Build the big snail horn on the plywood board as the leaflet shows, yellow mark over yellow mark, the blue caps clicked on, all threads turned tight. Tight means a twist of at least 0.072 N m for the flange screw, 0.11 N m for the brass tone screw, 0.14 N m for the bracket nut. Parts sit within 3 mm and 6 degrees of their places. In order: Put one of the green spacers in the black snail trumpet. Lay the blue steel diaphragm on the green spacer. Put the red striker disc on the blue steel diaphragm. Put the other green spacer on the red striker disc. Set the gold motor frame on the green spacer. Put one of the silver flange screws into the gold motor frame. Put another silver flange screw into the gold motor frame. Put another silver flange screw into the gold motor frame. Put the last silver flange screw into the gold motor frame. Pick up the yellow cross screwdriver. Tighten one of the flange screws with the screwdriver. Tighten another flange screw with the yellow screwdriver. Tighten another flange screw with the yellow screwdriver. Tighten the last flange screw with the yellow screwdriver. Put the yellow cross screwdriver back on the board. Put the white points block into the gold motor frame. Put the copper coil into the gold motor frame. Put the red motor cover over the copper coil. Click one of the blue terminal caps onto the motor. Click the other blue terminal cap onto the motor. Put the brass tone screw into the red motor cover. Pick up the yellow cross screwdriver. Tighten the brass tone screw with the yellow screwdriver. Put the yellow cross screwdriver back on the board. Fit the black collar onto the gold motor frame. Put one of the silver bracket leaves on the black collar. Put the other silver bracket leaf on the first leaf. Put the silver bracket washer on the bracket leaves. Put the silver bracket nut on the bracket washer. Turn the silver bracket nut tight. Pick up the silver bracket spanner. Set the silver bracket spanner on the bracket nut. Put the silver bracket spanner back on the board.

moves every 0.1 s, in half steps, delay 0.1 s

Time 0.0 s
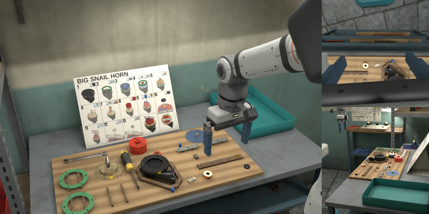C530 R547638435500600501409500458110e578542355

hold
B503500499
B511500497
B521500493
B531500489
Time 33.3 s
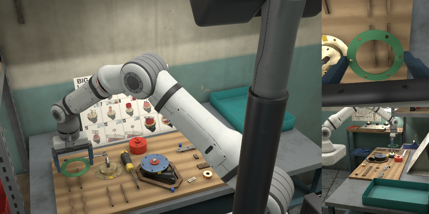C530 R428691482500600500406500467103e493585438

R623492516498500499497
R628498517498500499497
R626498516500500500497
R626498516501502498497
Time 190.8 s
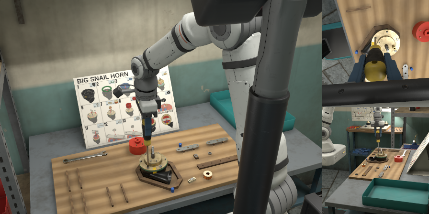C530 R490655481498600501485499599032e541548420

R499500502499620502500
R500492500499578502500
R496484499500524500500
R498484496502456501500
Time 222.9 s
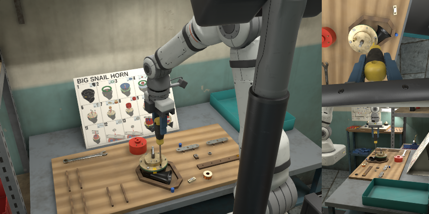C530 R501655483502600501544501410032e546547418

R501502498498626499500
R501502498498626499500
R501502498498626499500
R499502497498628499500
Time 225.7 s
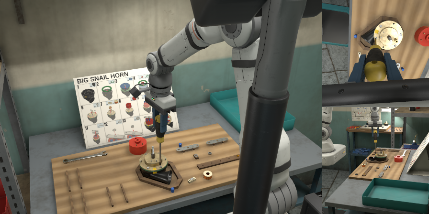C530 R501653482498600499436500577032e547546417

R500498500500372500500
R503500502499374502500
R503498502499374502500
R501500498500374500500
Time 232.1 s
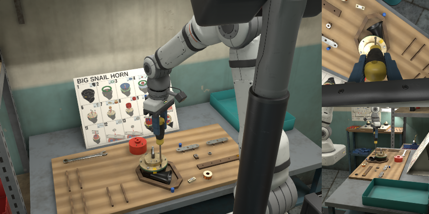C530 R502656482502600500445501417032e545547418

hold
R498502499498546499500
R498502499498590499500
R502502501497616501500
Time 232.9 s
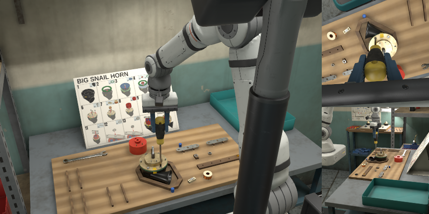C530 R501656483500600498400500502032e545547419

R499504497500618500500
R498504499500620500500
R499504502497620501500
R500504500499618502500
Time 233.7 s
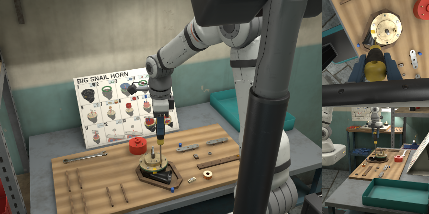C530 R501656483499600500499500600032e546547418

R498504499502542501500
R498504499502522501500
R499504502499510502500
hold
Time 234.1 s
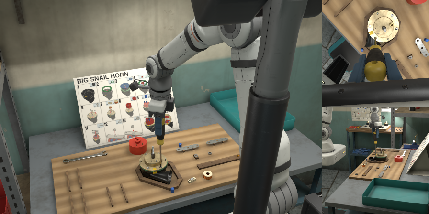C530 R501656483499600501523499597032e546547418

hold
hold
R499504497502490501500
R499504497502480501500
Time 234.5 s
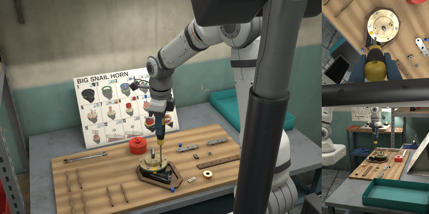C530 R501656483498600500523500597032e546547418

R498502499500484500500
R499498502
R502492501499498502500
R503482499
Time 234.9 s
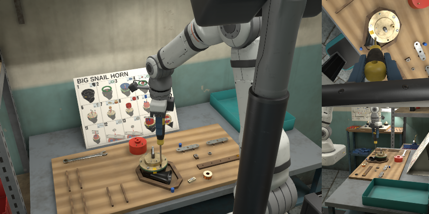C530 R501656483498600500514500599032e546547418

R501470498
R500466500
R500476500
hold
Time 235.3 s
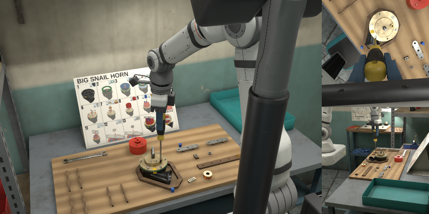C530 R502650483497600501514500599032e548546415

hold
hold
R492498497499470497504
R483496493500438493500
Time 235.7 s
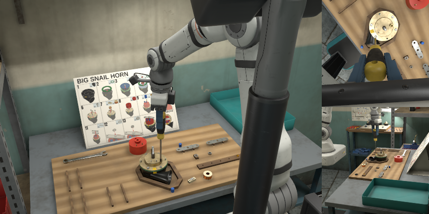C530 R502650483497600501513500599032e548546415

R481496490501414491500
R484496485503404492500
R486496481503400492500
R487496477505398492500
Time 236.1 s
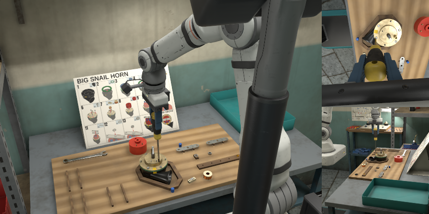C530 R498649480503600502454499589032e547546415

R490500475507398493500
R497502472508398496500
R498508467509398497500
R498514467511398498500
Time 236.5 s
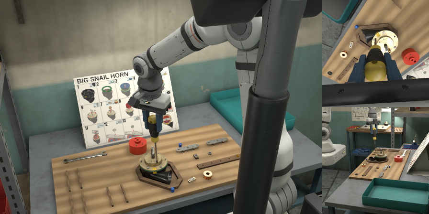C530 R496649475504599510407500536032e548545410

R501518469510398499500
R507516476509398501500
R512518482509398504500
R512518486508400505500
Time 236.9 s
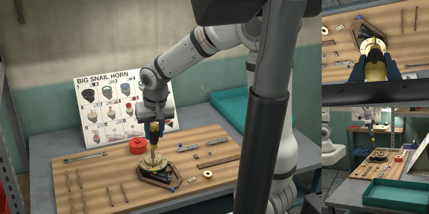C530 R497653469494598517406500466032e553543404

R513518494507404507500
R513518499507408507500
R508518505506412506500
R507516512504412508500
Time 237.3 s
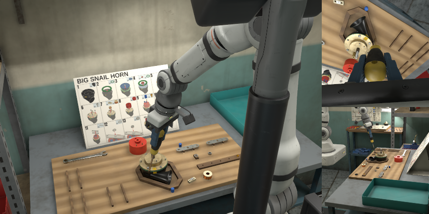C530 R499657468479597513446499416032e556543402

R505518518503412509500
R501520524502408511500
R490520529501404510500
R479520532499400509500
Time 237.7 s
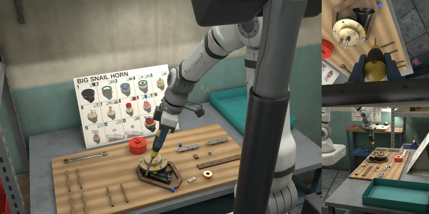C530 R500660472469595498506499400032e553544410

R474522536498398511500
R469522540495396511500
R464522541493396510500
R456520538493398507500
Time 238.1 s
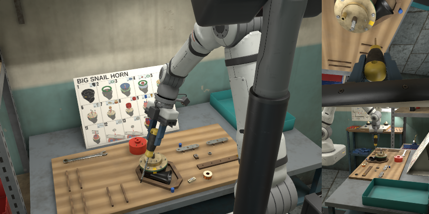C530 R494665479474593473570499429032e544550429

R450518532493398507500
R442518522492398504500
R440520515491402503500
R440522508490412501500
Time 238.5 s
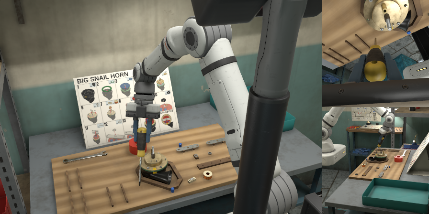C530 R484669485497590456600500493032e530562445

R451520499493428500500
R471518497496460499500
R487516501502486501500
R494522520509500504500
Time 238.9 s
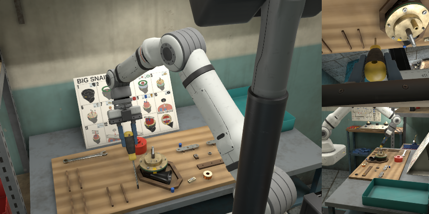C530 R475673486516588455594500533032e516573450

R487528537516500505500
R484540547522500507504
R483548548525502509500
R486546539525502509500
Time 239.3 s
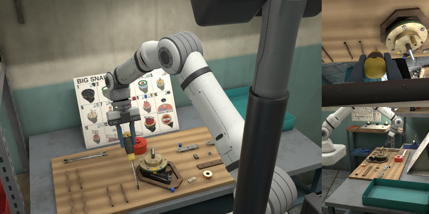C530 R473678493514592462594500534032e515576453

R489544536523502508500
R487546534522500507500
R488550533522500507500
R490552529522500507500
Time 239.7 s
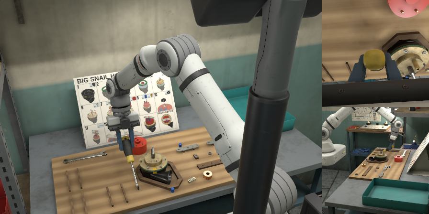C530 R470687500509596475594500534032e514579454

R492552523521500509500
R494552520521500509500
R493554517522500507500
R495554516522500507500
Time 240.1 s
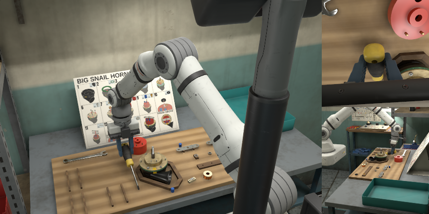C530 R469698505504599488594500534032e512581455

R495550511519500508500
R498534506516502505500
R501516503
R500506500506500502500
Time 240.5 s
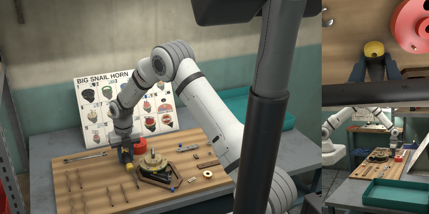C530 R468706507501600499594500534032e510583456

R500506500502500501500
hold
hold
R500504500500500500510
R500504500500500500508
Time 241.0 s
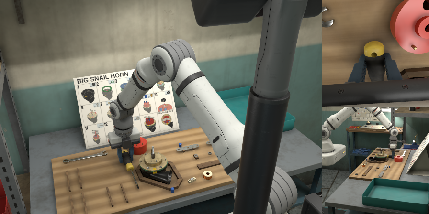C530 R468706507500600500594500534032e510583455

hold
hold
hold
hold
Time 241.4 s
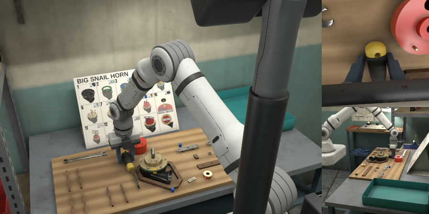C530 R468707507500600500594500534040e510583456

hold
R502482501
R502464501
R500452500
R501448498
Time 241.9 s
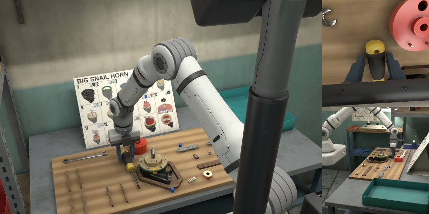C530 R468702507500600500594500534040e511581455

R498434499
R501416498500502500500
R511408495500514500500
R525416488500530500500
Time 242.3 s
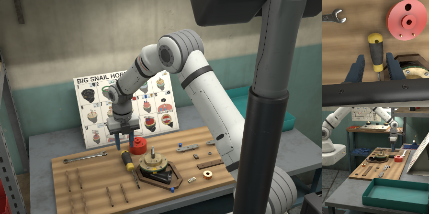C530 R468688507500600500594500533040e515574450

R541446481500552500500
R550474475498570499504
R556492472498578499500
R558494474500580500500
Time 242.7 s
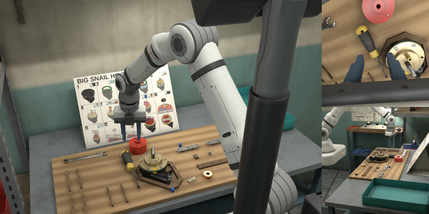C530 R476678503500600500600500494044e522565444

R559494472500580500500
R560492470498580499500
R559494472499580497500
R559494472499580497500
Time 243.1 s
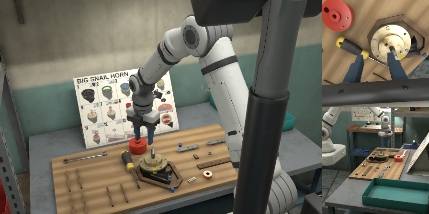C530 R488677497499600500581500442044e529559439

R558494471500580500500
R559494472500580500500
R559494472500580500500
R559494472498580499500
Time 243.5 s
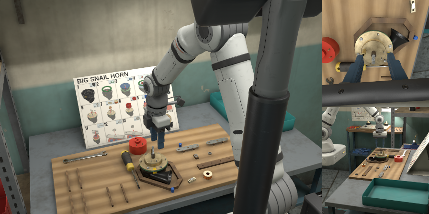C530 R500676491499600500538501407044e536555434

R560494470498580499500
R559494472499580497500
R559494472499580497500
R559494472498580499500
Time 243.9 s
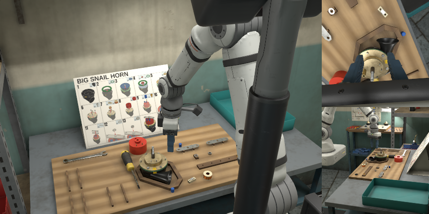C530 R512675486500600500483500402044e543551429

R559494472500580500500
R558496471500578500500
R554510473501572498500
R546534478498562499500
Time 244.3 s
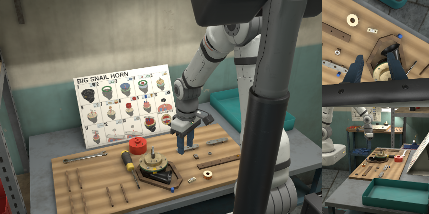C530 R524674480499600500433500425044e549547423

R528572487498538499500
R511602495498516499500
R500598500
R500572500
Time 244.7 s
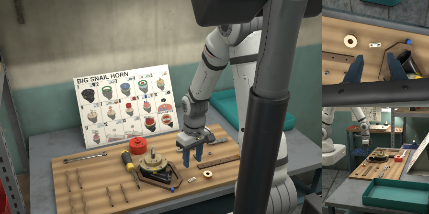C530 R529689478500600499418500443044e548550430

R501536498
hold
hold
hold
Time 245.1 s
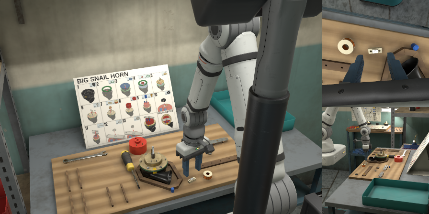C530 R529696478500600500418500443044e544555439

R500500500
R500504500
R500524500
R503542499
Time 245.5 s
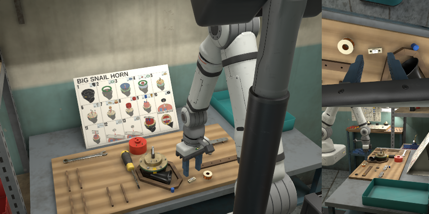C530 R529697478500600500418500443044e544555439

R503550499
R500542500
R498524499
R500508500
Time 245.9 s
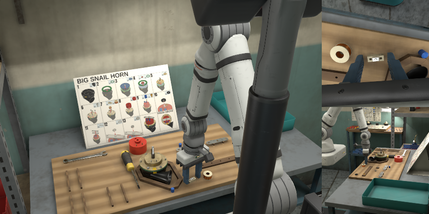C530 R529706478500600499418500443044e541560447

hold
R501498498502500501496
hold
R500500500
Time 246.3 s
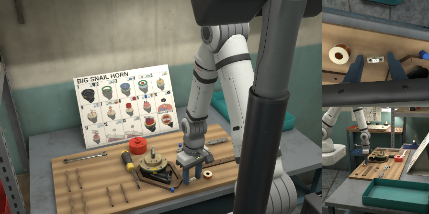C530 R529706478500600500418500443044e541560448

hold
R500500500500500500496
hold
R500500500500500500496
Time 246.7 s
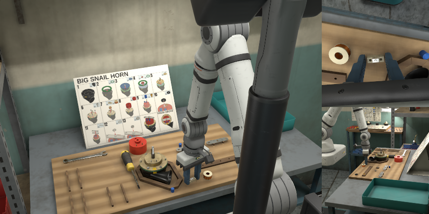C530 R529706478500600500418500443036e541560447

R500500500
R500500500500500500496
hold
R500500500500498500496
